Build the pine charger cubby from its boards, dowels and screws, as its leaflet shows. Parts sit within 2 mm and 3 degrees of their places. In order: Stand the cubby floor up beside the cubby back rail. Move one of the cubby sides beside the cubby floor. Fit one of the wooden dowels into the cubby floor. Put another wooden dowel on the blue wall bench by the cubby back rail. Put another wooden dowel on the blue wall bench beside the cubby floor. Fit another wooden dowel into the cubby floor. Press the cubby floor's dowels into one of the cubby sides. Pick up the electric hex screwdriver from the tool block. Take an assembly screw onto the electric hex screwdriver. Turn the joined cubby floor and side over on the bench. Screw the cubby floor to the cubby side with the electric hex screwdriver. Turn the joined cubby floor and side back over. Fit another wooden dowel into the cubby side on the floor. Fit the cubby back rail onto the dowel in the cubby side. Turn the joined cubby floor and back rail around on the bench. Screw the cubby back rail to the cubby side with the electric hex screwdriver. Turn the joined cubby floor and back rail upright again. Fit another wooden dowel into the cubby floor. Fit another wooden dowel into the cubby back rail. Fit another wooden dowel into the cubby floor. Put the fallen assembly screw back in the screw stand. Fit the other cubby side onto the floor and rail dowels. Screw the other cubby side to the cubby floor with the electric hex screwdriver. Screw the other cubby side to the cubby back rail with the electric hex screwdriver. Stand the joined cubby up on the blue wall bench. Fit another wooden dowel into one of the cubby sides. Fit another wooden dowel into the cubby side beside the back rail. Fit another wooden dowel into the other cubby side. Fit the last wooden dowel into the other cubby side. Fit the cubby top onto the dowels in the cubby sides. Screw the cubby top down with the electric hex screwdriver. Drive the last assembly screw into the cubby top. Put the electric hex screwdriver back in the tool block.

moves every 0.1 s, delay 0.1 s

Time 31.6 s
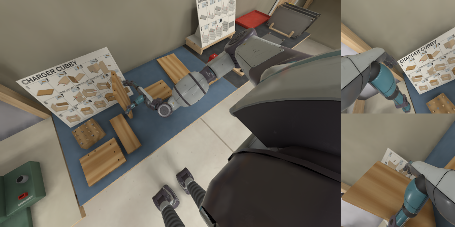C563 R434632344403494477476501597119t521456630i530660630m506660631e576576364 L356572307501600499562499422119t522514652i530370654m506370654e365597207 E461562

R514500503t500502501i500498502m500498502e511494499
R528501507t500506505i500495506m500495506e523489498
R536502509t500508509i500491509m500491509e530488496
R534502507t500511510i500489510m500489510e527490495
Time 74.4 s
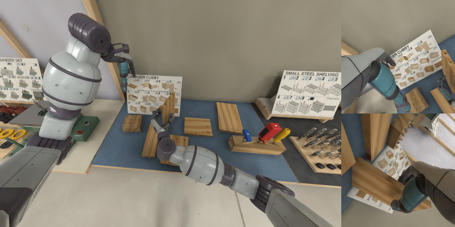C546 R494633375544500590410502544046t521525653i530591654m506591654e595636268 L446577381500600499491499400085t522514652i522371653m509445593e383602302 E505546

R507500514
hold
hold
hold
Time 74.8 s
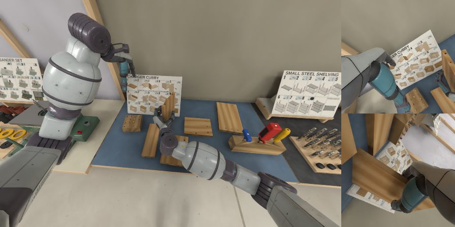C546 R496633379544500590410502544046t521525653i530591654m506591654e597633270 L446577381500600499491499400085t522514652i522371653m509445593e383602302 E505546

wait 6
Rt500502500i500499500m500498500
Rt500505500i500496500m500495500
Rt500505500
Rt500505500i500496500m500495500
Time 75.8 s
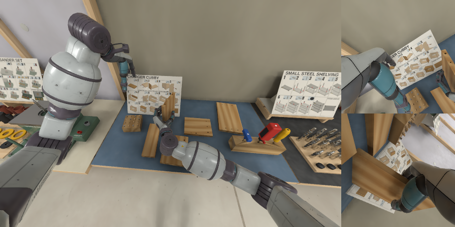C546 R496633379544500590410502544043t522527653i530590654m506589654e597633270 L446577381500600499491499400085t522514652i522371653m509445593e383602302 E505546

Rt500504500i500496500m500495500
Rt500504500i500496500m500495500
Rt500504500i500496500m500495500
Rt500504500i500496500m500495500
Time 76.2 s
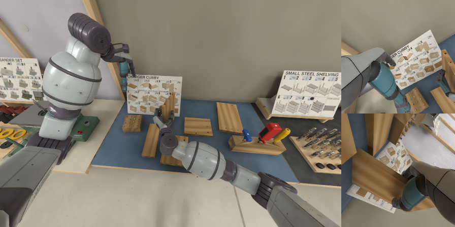C546 R497633379544500590410502544031t522532653i530585654m506582654e597633270 L446577381500600499491499400085t522514652i522371653m509445593e383602302 E505546

Rt500504500i500496500m500495500
Rt499504500i500496500m500495500
Rt499505500i500496500m500495500
Rt500505500i500496500m500495500
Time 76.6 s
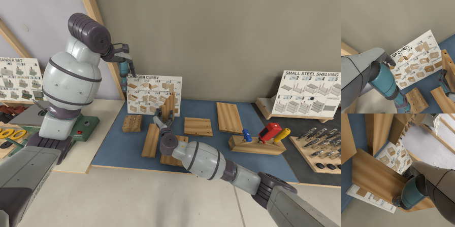C546 R497633379544500590410502544021t522537653i530580654m506576654e597633270 L446577381500600499491499400085t522514652i522371653m509445593e383602302 E505546

Rt500502500i500495500m500495500
Rt500500499i500495500m500500499
Ri500495500m500501499
Ri500495500
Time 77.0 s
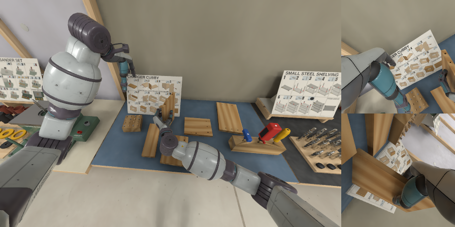C546 R496633379544500590410502544016t521538654i530574655m506573655e597633270 L446577381500600499491499400085t522514652i522371653m509445593e383602302 E505546

Rt501510498i500495498m500496499
Rt503526492i500487494m500491497
Rt504539485i499478490m501487495
Rt505540483i499476489m501487494
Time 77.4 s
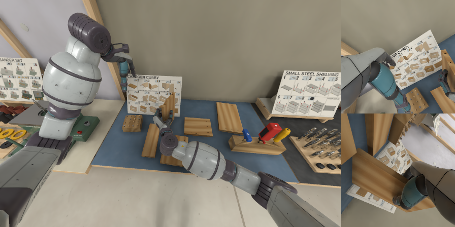C546 R497633379544500590410502544013t522539653i530572654m506573654e597633270 L446577381500600499491499400085t522514652i522371653m509445593e383602302 E505546

hold
Ri501475489m500486494
hold
hold
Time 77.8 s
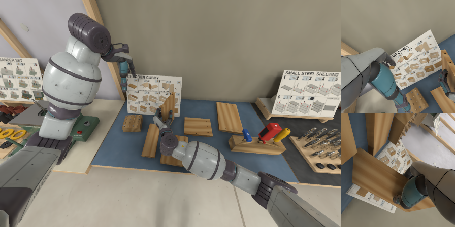C546 R497633379544500590410502544011t521541653i530572654m506573654e597633270 L446577381500600499491499400085t522514652i522371653m509445593e383602302 E505546

hold
hold
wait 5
Ri490475488
L500501501500501500500t500499500i500508502
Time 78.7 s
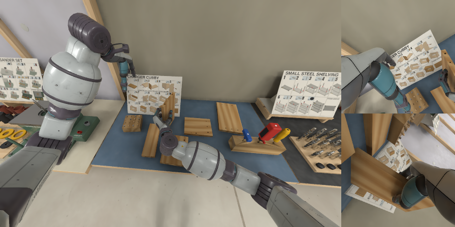C546 R496632379544500590410501544011t523540653i539571654m505572654e597633270 L446577381500600499491499400085t522514652i522371653m509445593e383602302 E505546

L500511502501507501500t500495501i500512502e483496490
L499524504502514502500t500492501i500514501e473496481
Rt507539483m502486493 L496531505503518503500t500490501i500512500e475503476
L496533506503519502500t500490500i500510500e484510477
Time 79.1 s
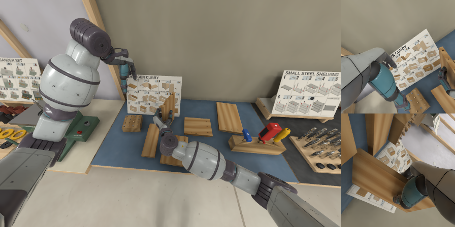C546 R496633379544500590410501544011t521540653i533572654m505572654e597633270 L446582382498600500482500402075t522509653i522383655m509445593e378601298 E505546

L498533506503519502500t500490500i500510499e487511478
L498533506503519502500t500489500i500511494
L498532506503519502500t499489500i501511488
L497532506503519502500t500490497i502510484
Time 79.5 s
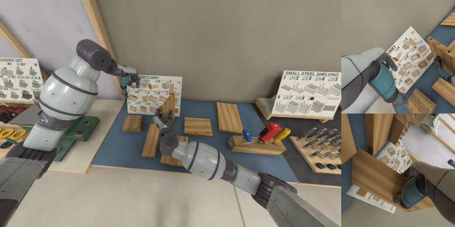C546 R496633379544500590410502544011t522540653i533572654m506572654e597633270 L445595385495600505456502410055t522496653i522397653m509445593e372605290 E505546

L497533505503519502500t501489491i503509487
L498533505503518502500t502489484i502509493
L498532506503518502500t502490483i502509497
L497532506503519503500t501492488i501509499
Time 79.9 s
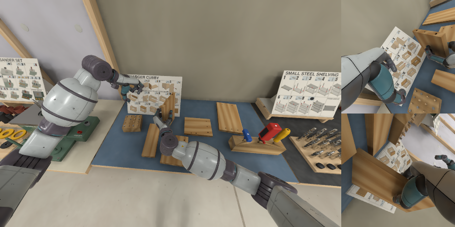C546 R497633379544500590410502544011t522540653i533572654m506572654e597633270 L444608387493599511434504425033t523482645i525410636m509445593e369608284 E505546

L497532506503519503500t501492495i501507500
L498532505503519502500t500490499i500505500
L498532506503518502500i500505500
L497532506503518503500t500494500
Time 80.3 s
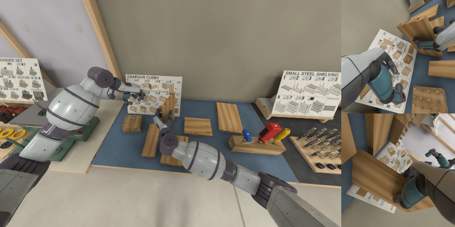C546 R497633379544500590410502544011t522540653i533572654m506572654e597633270 L443621390493598516416503446018t524471634i526419635m509445593e368609281 E505546

L497532506503519503500t500493500
L498532506503519503500t500502499m500500499
L498533506503518502500t500500498i501504498m500500497
L498534505502517502500t500501500i500501500m500501500
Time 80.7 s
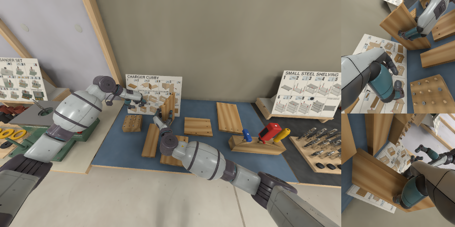C546 R497633379544500590410502544011t522540653i533572654m506572654e597633270 L442634392495597523404502470009t524463634i526423635m509445593e369611281 E505546

L498533504502512502500t500497500m500500501
Rt508539483m501485493 L499529502501507501500t500496501i500498501
L500520500t500499500i500501500
Lt501496498i501504498m500500497
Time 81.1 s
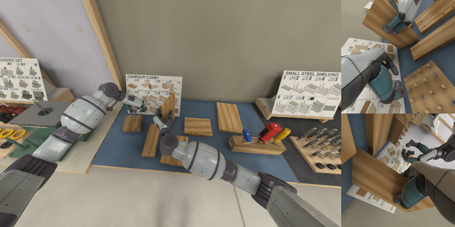C546 R496633379544500590410502544011t522540653i533572654m506572654e597633270 L442648394497597526401500488008t524463633i526424635m509446593e372613281 E505546

Lt500498500i500499500m499500500
Lm500500501
L500501500i499497501m500500502
L500506499
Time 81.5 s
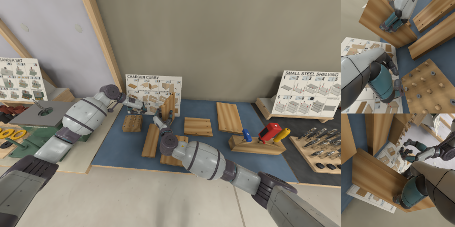C546 R497633379544500590410502544011t522540653i533572654m505572654e597633270 L442650394497597526401500489005t524460633i527424635m508446592e372614281 E505546

L500512499500499501500
Rt508539483i496473487m502485492 L501514499
L501512500
L500507500
